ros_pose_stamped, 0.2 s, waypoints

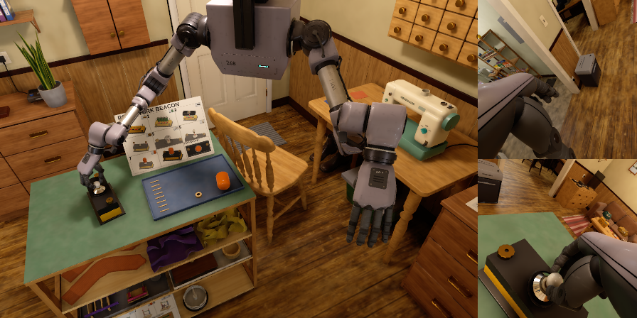R 418 -578 127, 0 1 -100, 95 -32 0, 19, tips 16 31 123, 22 65 125, 5 65 125, -12 41 57, -27 39 53. L 592 425 470, 0 0 -100, -100 0 0, 96, tips 15 12 123, 26 -105 124, 5 -106 125, -16 -106 122, -40 -102 103. Base. Camera 1105 357 1050, -71 -29 -65, -34 94 -5
right_pose: {position: {x: 0.4180, y: -0.5779, z: 0.1273}, orientation: {x: -0.814, y: -0.581, z: -0.002, w: 0.004}}
right_gripper: {position: 0.0189}
right_thumb: {thumb_x: 0.0155, thumb_y: 0.0310, thumb_z: 0.1234}
right_index: {index_x: 0.0221, index_y: 0.0651, index_z: 0.1246}
right_middle: {middle_x: 0.0050, middle_y: 0.0647, middle_z: 0.1252}
right_ring: {ring_x: -0.0116, ring_y: 0.0412, ring_z: 0.0573}
right_little: {little_x: -0.0274, little_y: 0.0386, little_z: 0.0529}
left_pose: {position: {x: 0.5922, y: 0.4247, z: 0.4701}, orientation: {x: -0.707, y: 0.707, z: 0.000, w: 0.000}}
left_gripper: {position: 0.0960}
left_thumb: {thumb_x: 0.0150, thumb_y: 0.0120, thumb_z: 0.1231}
left_index: {index_x: 0.0259, index_y: -0.1054, index_z: 0.1244}
left_middle: {middle_x: 0.0050, middle_y: -0.1062, middle_z: 0.1253}
left_ring: {ring_x: -0.0161, ring_y: -0.1063, ring_z: 0.1217}
left_little: {little_x: -0.0397, little_y: -0.1020, little_z: 0.1032}
base: {forward: 0.0000, left: 0.0000, turn_left: 0.000}

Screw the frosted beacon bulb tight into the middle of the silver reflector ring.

right_pose: {position: {x: 0.4181, y: -0.5791, z: 0.1263}, orientation: {x: -0.922, y: -0.387, z: 0.000, w: 0.000}}
right_gripper: {position: 0.0039}
right_thumb: {thumb_x: 0.0164, thumb_y: 0.0418, thumb_z: 0.1199}
right_index: {index_x: 0.0221, index_y: 0.0594, index_z: 0.1229}
right_middle: {middle_x: 0.0050, middle_y: 0.0580, middle_z: 0.1229}
right_ring: {ring_x: -0.0116, ring_y: 0.0421, ring_z: 0.0560}
right_little: {little_x: -0.0273, little_y: 0.0391, little_z: 0.0516}
left_pose: {position: {x: 0.5922, y: 0.4245, z: 0.4700}, orientation: {x: -0.707, y: 0.707, z: 0.000, w: 0.000}}
base: {forward: 0.0002, left: 0.0000, turn_left: 0.000}
